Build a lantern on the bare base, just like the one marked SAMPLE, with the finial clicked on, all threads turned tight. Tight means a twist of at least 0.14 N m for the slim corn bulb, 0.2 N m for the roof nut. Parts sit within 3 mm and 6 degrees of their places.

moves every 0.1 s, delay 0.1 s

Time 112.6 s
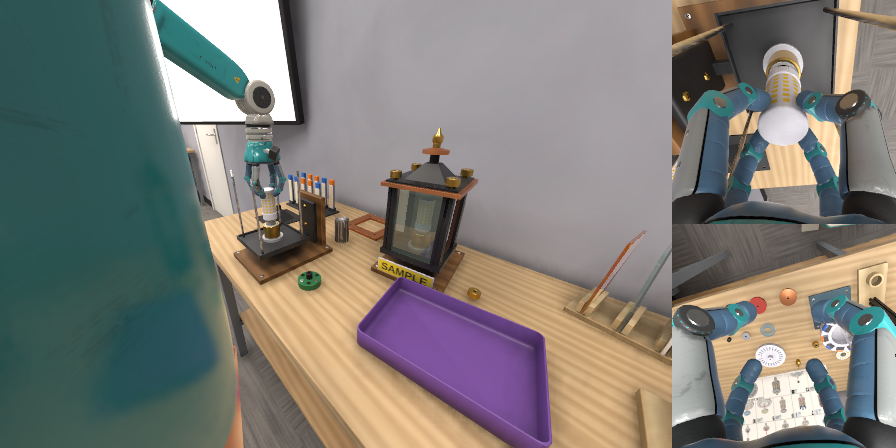C524 R585494185500600500532500595060t500464623i536500623m500537623r463500623e587456114 L457541394501600500464500407032t500522623i523500622m500477622r478500622e415451345 E557524

Lt500502500i501500500m500499500r499500500
L500501499500493500500t500502500i502500500m500497500r498500500
L499500499500471500500t500503500i503500500m500497500r497500500
L499498500500458500500t500507500i508500500m500492500r493500500
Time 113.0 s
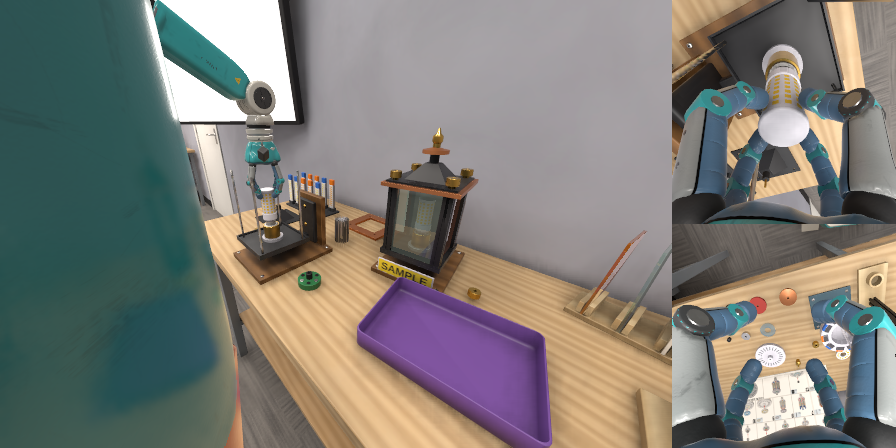C524 R585494185500600500532500595060t500464623i536500623m500537623r463500623e587456114 L457541393500600499476500403039t500526623i526500623m500473623r474500623e415451345 E557524

L499497500501452500500t500507500r492500500
L499496500501449500500m500495500r494500500
L500497500500449500500
L500498500500449500500t500501500
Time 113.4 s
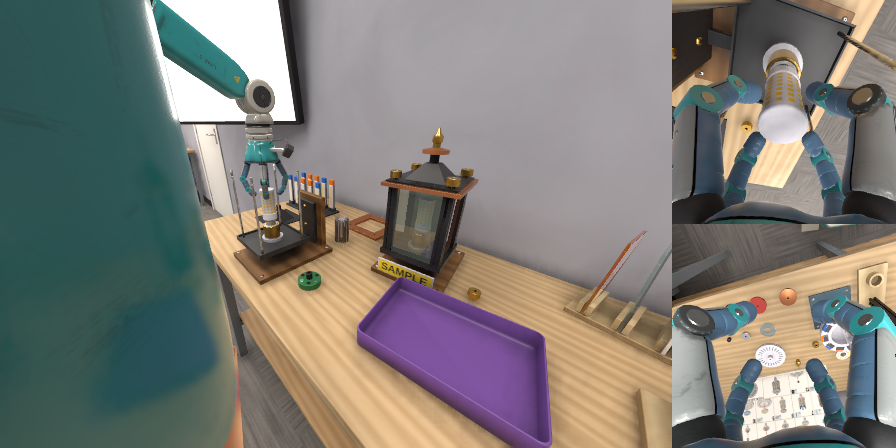C524 R585494185500600500532500595060t500464623i536500623m500537623r463500623e587456114 L457540394500600500542499409051t500532623i532500623m500468623r468500623e415451345 E557524

L500498499501449500500
L500498499501449500500
L499498500500449500500
L499498500500450500500
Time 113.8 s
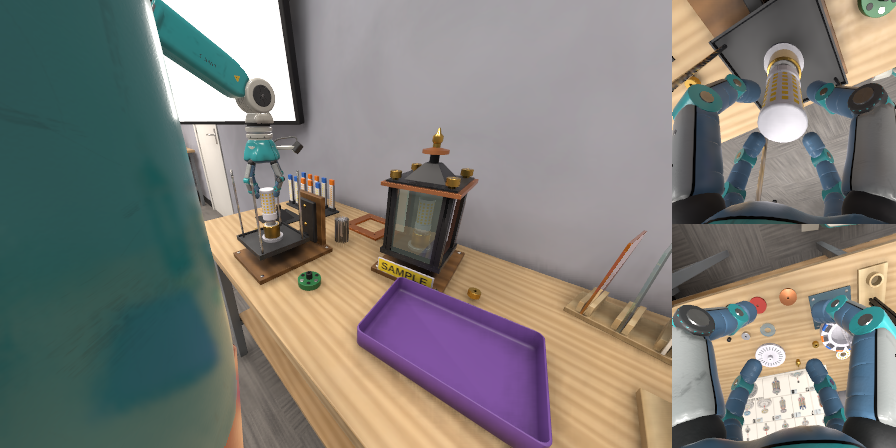C524 R585494185500600500532500595060t500464623i536500623m500537623r463500623e587456114 L457540393500600500593500464051t500532623i533500623m500468623r467500623e415451345 E557524

L500498500500449500500
L500498500501450500500
L499499500501450501500
L499499500500449500500
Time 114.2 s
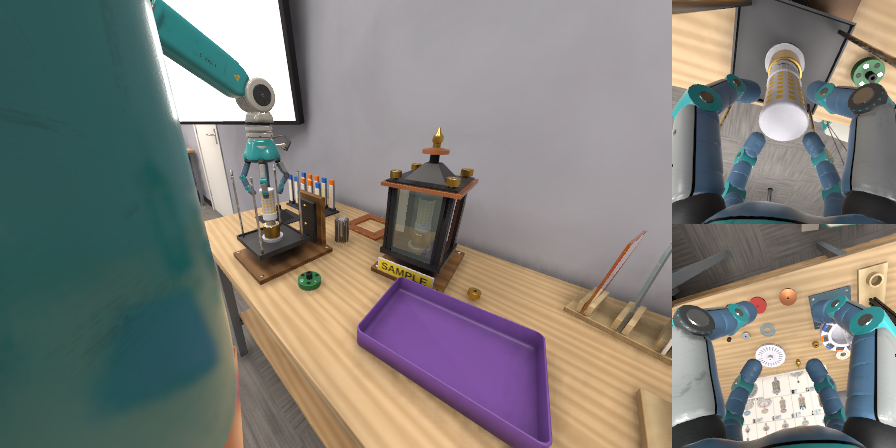C524 R585494185500600500532500595060t500464623i536500623m500537623r463500623e587456114 L457540393500600500588500548051t500532623i533500623m500468623r467500623e415451345 E557524

L500499500500450500500
L500499499501449500500e498502501
L500499499501449500500
L500498500501446500500
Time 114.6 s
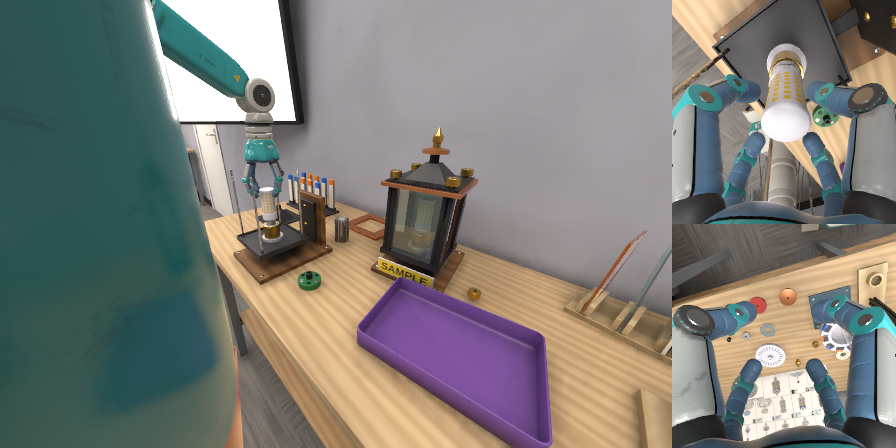C524 R585494185500600500532500595060t500464623i536500623m500537623r463500623e587456114 L457539394500600500539500592051t500532623i533500623m500468623r467500623e415451345 E557524

L499499499500448500500
L500499500500450500500
L500499500500450500500
L500499500500449500500
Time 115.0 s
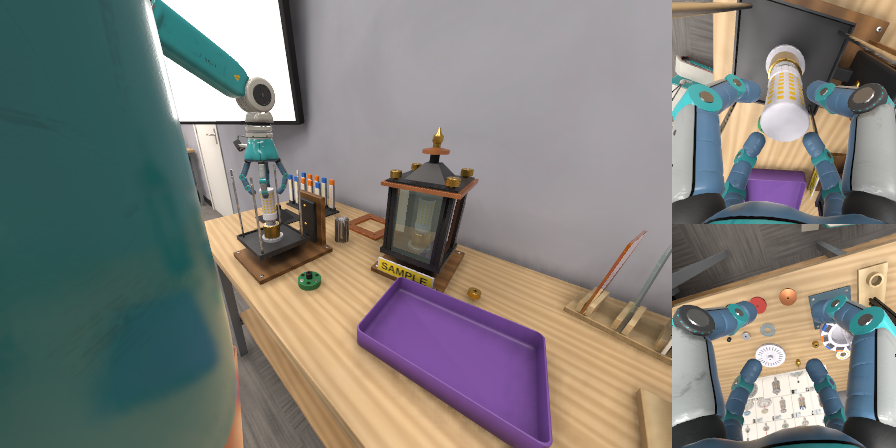C524 R585494185500600500532500595060t500464623i536500623m500537623r463500623e587456114 L457539393500600500462500593051t500532623i533500623m500468623r467500623e415451345 E557524

L500499500501450500500t500495500i496500500m500504500r505500500
L499500499501450500500
L499500499500449500500m500504500
L500500500500450500500t500496500i496500500m500504500r505500500
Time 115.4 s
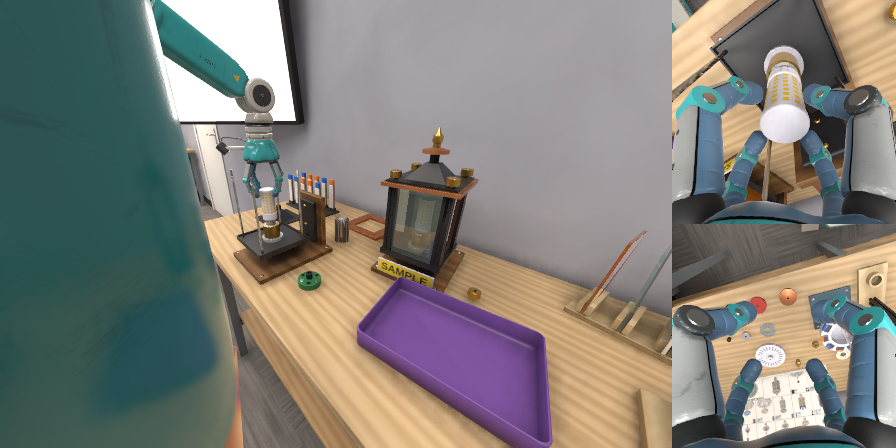C524 R585494185500600500532500595060t500464623i536500623m500537623r463500623e587456114 L457540393500600500405500531043t500527623i529500623m500471623r472500623e415451345 E557524

L500500500500454500500t500496500m500504500r504500500
L499499500500462500500t500496500i496500500m500504500r504500500
L499499500500474500500t500496500i496500500m500504500r505500500
L500499500500489500500m500504500r500500501
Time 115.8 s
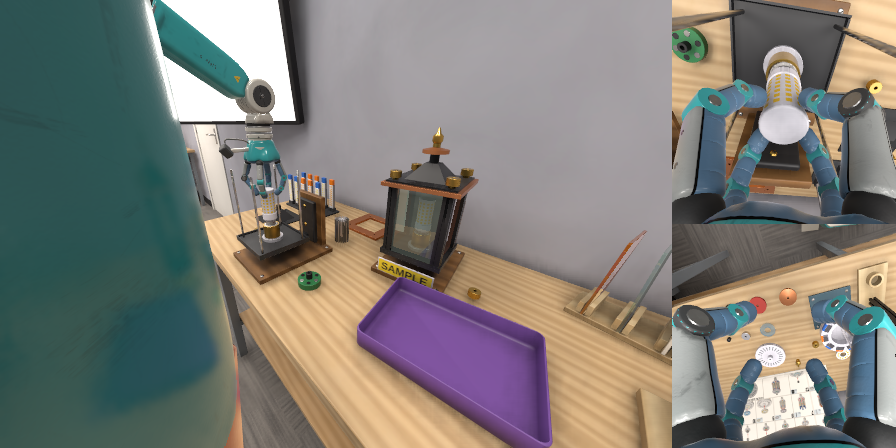C524 R585494185500600500532500595060t500464623i536500623m500537623r463500623e587456114 L457540394500600500402500483036t500524623i525500623m500475623r476500623e415451345 E557524

L500499499t500501500i496500501m500499500r499500500
Lt500497499i497500499m500504499r505500498
Lt500490496i489500496m500513495r515500494
L499499500500507500500t500487495i486500493m500517493r519500492
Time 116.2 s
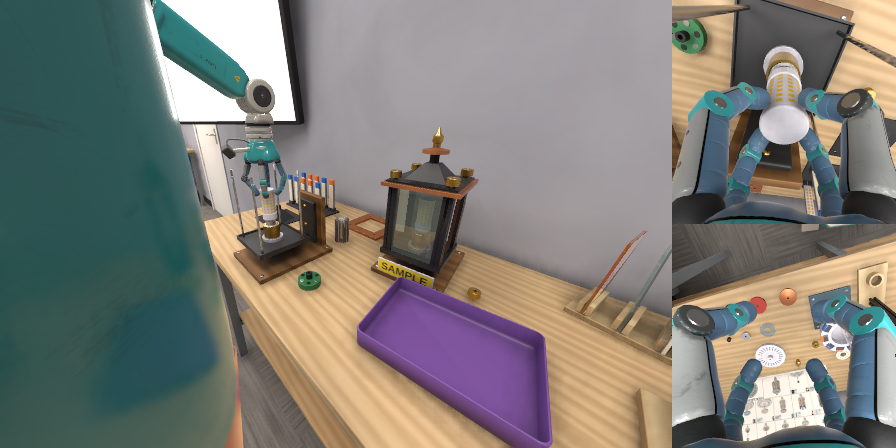C524 R585494185500600500532500595060t500464623i536500623m500537623r463500623e587456114 L457540393500600500402500482034t500523623i523500623m500476623r476500623e415451345 E557524

L500499500500520500500
L500499500500533500500i486500494m500516493
L500499500500544500500
L500499499500550500500
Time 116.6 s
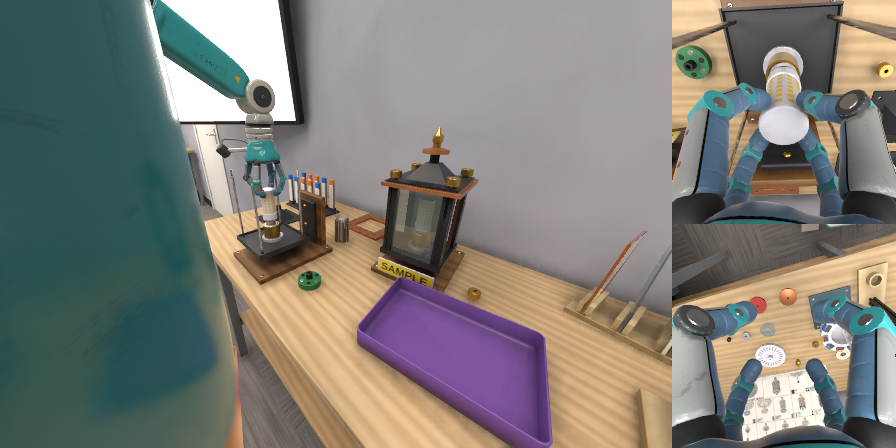C524 R585494185500600500532500595060t500464623i536500623m500537623r463500623e587456114 L457540394500600500407500538033t500522623i523500622m500476623r477500623e415451345 E557524

L500499499499551500500
L500499499499551500500
L500499499499551500500t500487494i484500493m499518492r520500491
L500498499500552500500t500485493i481500491m499520490r522500489
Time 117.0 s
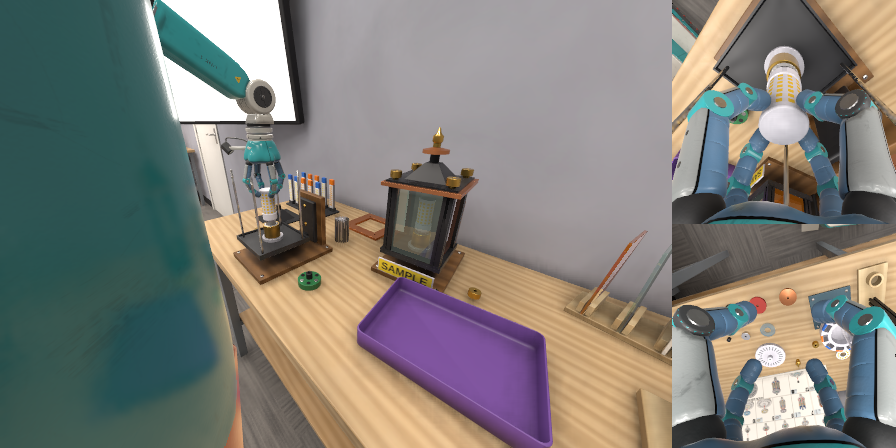C524 R585494185500600500532500595060t500464623i536500623m500537623r463500623e587456114 L457540394500600500461500592032t500522623i523500622m500476622r477500623e415451345 E557524

L500498499500552500500m499522490r523500489
L500499499499552500500t500484493m499521490
L499499499499551500500m499521490
L499498499499551500500i480500490m499521490
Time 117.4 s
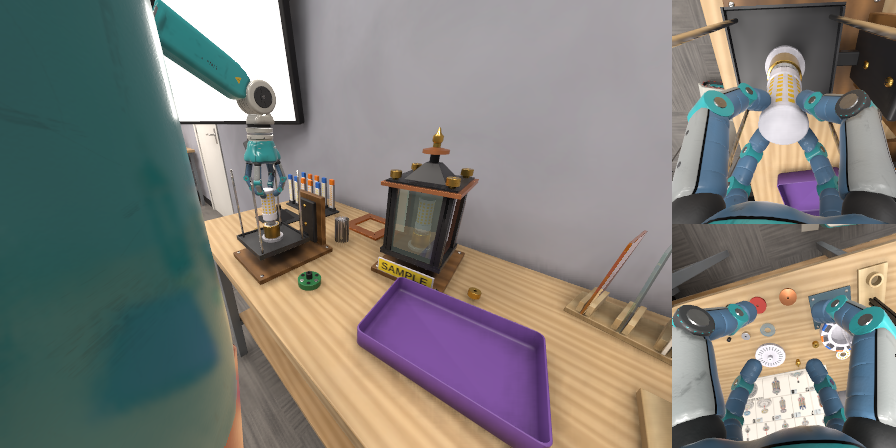C524 R585494185500600500532500595060t500464623i536500623m500537623r463500623e587456114 L457541394500600500537500593032t500522623i523500622m500477622r477500623e415451345 E557524

L499498498500552500500
L499499498500552500500
L499498499499551501500
L499498499499552501500
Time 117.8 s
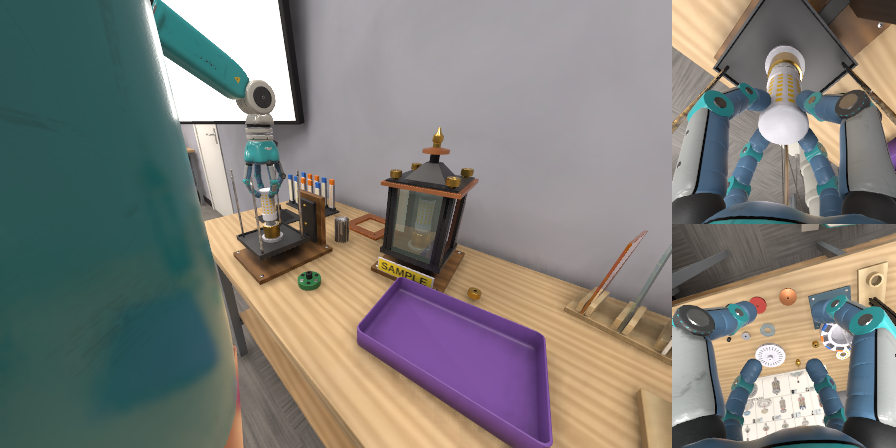C524 R585494185500600500532500595060t500464623i536500623m500537623r463500623e587456114 L457541394500600500588500548032t500522623i523500622m500477622r477500623e415451345 E557524

L499499499499552500500
L498498499500551500500
L498498499500551500500
L498499499499551500500
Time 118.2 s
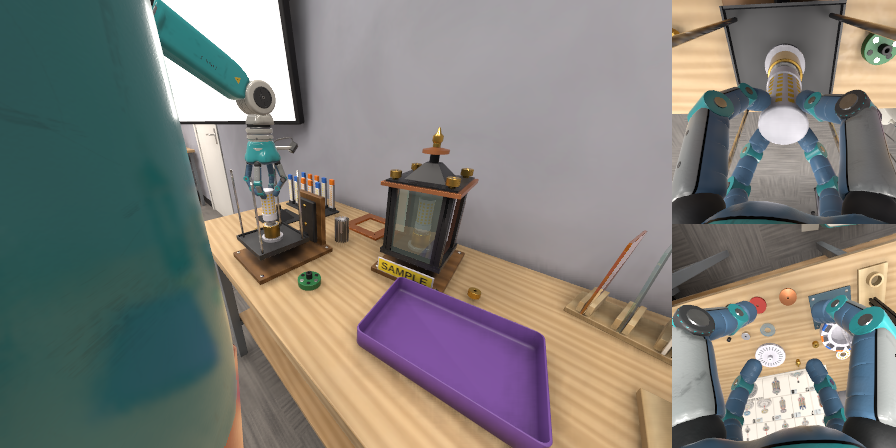C524 R585494185500600500532500595060t500464623i536500623m500537623r463500623e587456114 L457541393501600500593500462032t500522623i523500622m500477622r477500623e415451345 E557524

L498498499499551501500
L498498499500552501500
L498499499500551500500m499521490
L498498500500552500500m499521490
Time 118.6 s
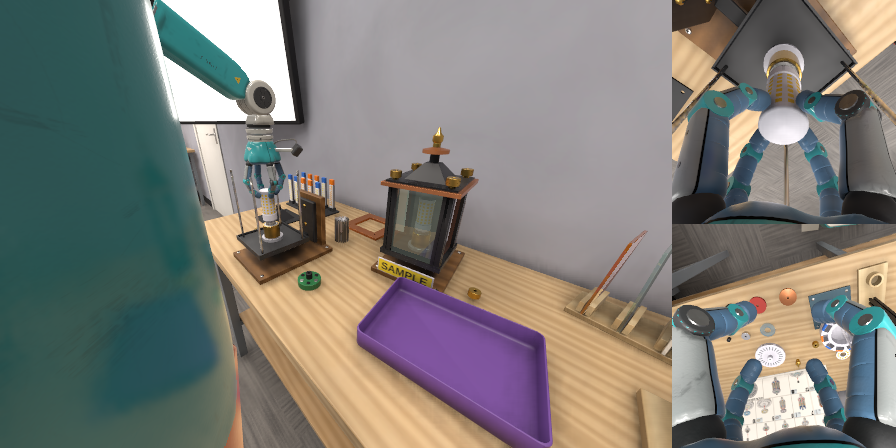C524 R585494185500600500532500595060t500464623i536500623m500537623r463500623e587456114 L457541393501600500539500408032t500522623i523500622m500476622r477500623e415451345 E557524

L499498500500552500500m499522490
L499498500500546500500t500492497i489500496m499511496r512500496
L499498500500538500500t500499500i500500501m500501500r501500500
Lt500501500i501500500m500499500r499500500
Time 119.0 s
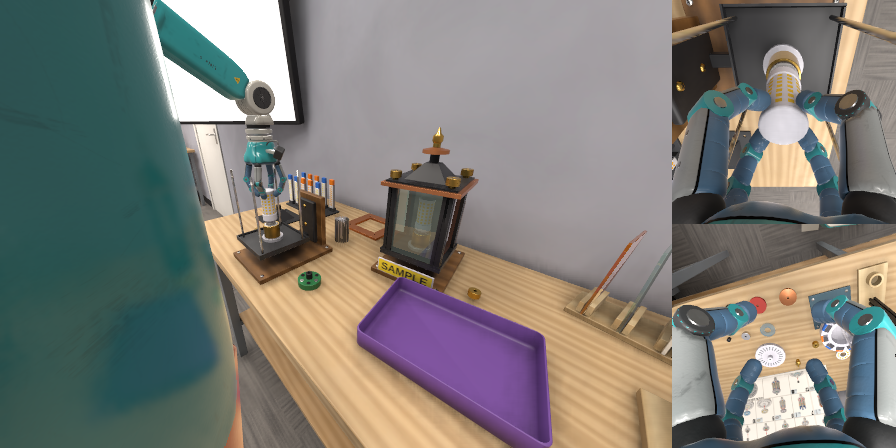C524 R585494185500600500532500595060t500464623i536500623m500537623r463500623e587456114 L457541393501600500477500403034t500523623i524500623m500475623r476500623e415451345 E557524

L499499500500492500500t500503500i503500500m500498500r498500500
L499499500500470500500t500504499i503500499m500497499r497500499
L500498500500456500500t500509500i508500500m500492500r493500500
L500498500501450500500t500507500m500494500r493500500
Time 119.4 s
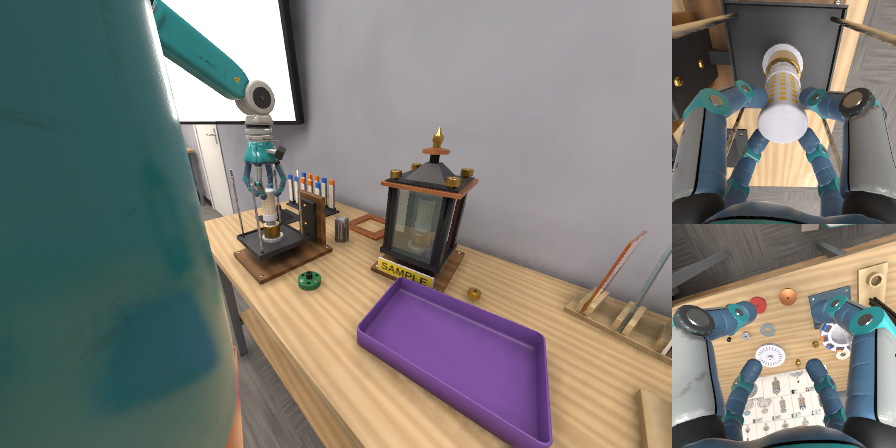C524 R585494185500600500532500595060t500464623i536500623m500537623r463500623e587456114 L457541393501600500516500401042t500528623i527500623m500472623r473500623e415451345 E557524

L500498499501449500500t500505500i505500500
L499498499500449500500i502500500m500498500r497500500
L499498500500448500500
L500499500501449500500
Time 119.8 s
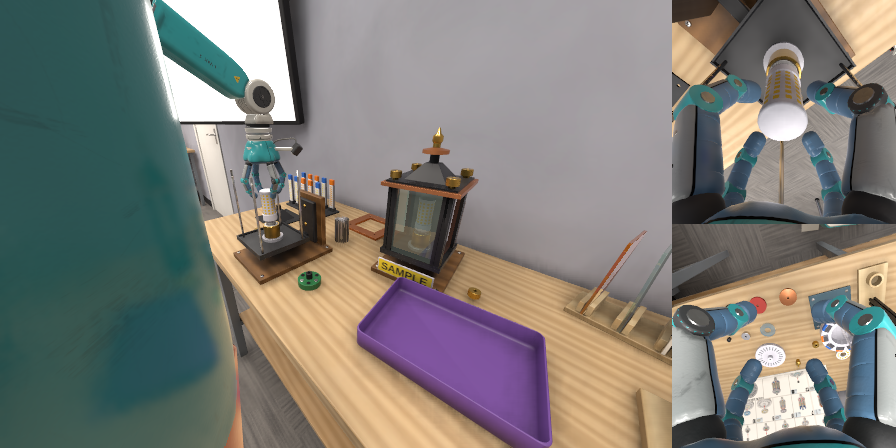C524 R585494185500600500532500595060t500464623i536500623m500537623r463500623e587456114 L457540393500600500581500442051t500532623i532500623m500468623r468500623e415451345 E557524

L500499500501448500500
L500499500500449500500
L500499500500448500500
L500499499501449500500
